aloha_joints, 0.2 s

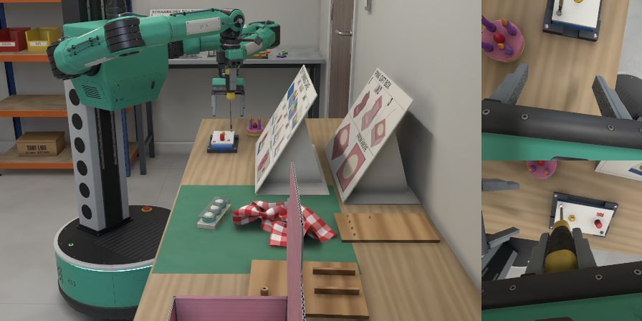R joints 107 14 -92 92 106 -92 23, 545 34 188, 0 0 -100, 82 -57 0, 29. L joints 94 52 -97 133 74 -59 31, 473 107 69, 28 -41 -87, -82 -58 0, 86. Torso joints 467. Base. Camera 1679 -1422 582, -57 75 -34, 80 60 -1
[1.639, 0.903, -1.700, 2.319, 1.291, -1.026, 0.541, 0.78, 1.864, 0.236, -1.598, 1.600, 1.855, -1.606, 0.398, 0.26, 0.467, 0.000, 0.000, 0.000]

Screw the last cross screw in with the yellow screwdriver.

[1.638, 0.902, -1.700, 2.318, 1.291, -1.026, 0.541, 0.78, 1.829, 0.234, -1.553, 1.600, 1.822, -1.642, -0.044, 0.01, 0.467, 0.000, 0.000, 0.000]
